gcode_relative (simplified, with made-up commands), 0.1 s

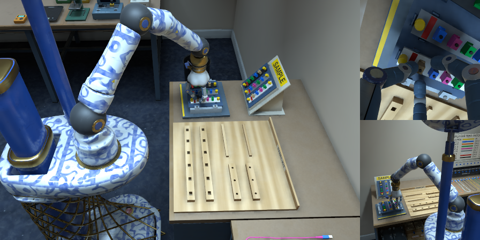R 431 328 71, 1 0 -100, 100 0 1, 25, tips 0 -11 146, 22 12 147, -21 12 147. Base. Camera 349 -694 962, 0 70 -71, 100 -1 -1

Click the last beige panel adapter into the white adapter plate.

G91 G1 X0.2 Y-0.4 Z3.5 A0.0 B0.0 C0.0 S24.4
